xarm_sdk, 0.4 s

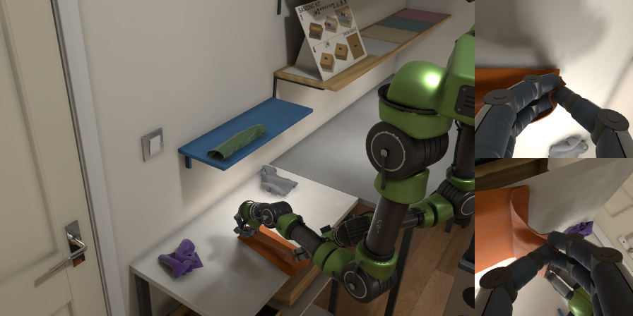R 391 68 87, 68 49 -55, -25 86 45, 0, tips 0 -5 146, 12 3 147, -12 3 147. L 598 87 90, 43 -22 -88, 90 5 43, 0, tips 0 5 146, 12 -3 147, -12 -5 148. Camera -189 1071 1093, 55 -67 -50, -76 -64 1
right.set_servo_cartesian([390.5, 67.8, 87.4, 140.6, 44.4, 166.1])
right.set_gripper_position(0)
right.move_thumb(0.0, -4.8, 145.8)
right.move_index(11.5, 2.6, 147.2)
right.move_middle(-11.5, 3.1, 147.1)
left.set_servo_cartesian([597.6, 87.2, 90.4, 154.0, 12.6, 87.2])
left.set_gripper_position(0)
left.move_thumb(0.0, 5.3, 145.8)
left.move_index(11.5, -3.0, 147.0)
left.move_middle(-11.5, -5.3, 147.8)

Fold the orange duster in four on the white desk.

right.set_servo_cartesian([388.5, 136.4, 65.0, 139.4, 42.9, 169.3])
right.move_thumb(0.0, 7.9, 139.2)
right.move_index(11.5, -8.1, 142.1)
right.move_middle(-11.5, -6.9, 142.3)
left.set_servo_cartesian([595.2, 159.4, 68.3, 158.9, 21.4, 96.2])
left.move_thumb(0.0, -7.3, 139.7)
left.move_index(11.5, 6.7, 142.4)
left.move_middle(-11.5, 6.5, 142.6)
